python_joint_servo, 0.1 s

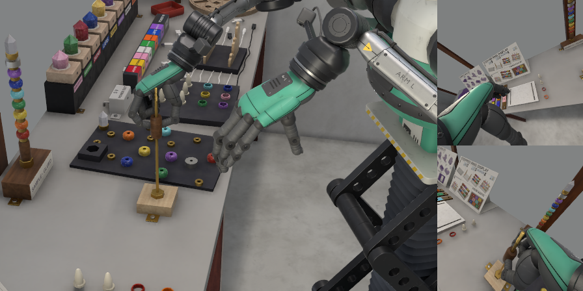R joints 63 56 -66 113 50 -59 68, 525 -128 991, 3 36 -93, 100 -5 1, 9, tips 18 30 107, 18 62 108, 7 45 63, -11 42 56, -22 41 51. L joints 88 74 -58 127 76 -89 49, 432 250 1174, 0 0 -100, -100 0 0, 96, tips 15 12 123, 21 -106 124, 4 -106 125, -13 -107 122, -28 -104 102. Torso joints 311. Base. Camera 712 1075 1751, -21 -81 -55, -97 23 4
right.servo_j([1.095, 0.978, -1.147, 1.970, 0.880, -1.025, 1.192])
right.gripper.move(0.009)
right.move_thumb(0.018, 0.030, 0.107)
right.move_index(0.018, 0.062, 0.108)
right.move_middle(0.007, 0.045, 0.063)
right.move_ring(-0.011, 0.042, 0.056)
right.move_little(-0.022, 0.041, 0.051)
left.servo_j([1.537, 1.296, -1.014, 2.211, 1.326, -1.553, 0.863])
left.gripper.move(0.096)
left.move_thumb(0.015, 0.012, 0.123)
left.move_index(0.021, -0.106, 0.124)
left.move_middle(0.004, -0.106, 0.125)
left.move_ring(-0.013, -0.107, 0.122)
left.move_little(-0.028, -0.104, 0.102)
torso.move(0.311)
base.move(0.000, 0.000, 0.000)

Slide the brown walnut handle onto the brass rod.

right.servo_j([0.996, 0.957, -1.181, 1.918, 0.766, -0.924, 1.218])
right.gripper.move(0.000)
right.move_thumb(0.017, 0.033, 0.104)
right.move_index(0.019, 0.056, 0.106)
right.move_ring(-0.011, 0.043, 0.056)
right.move_little(-0.021, 0.041, 0.051)
left.servo_j([1.538, 1.295, -1.014, 2.211, 1.327, -1.553, 0.863])
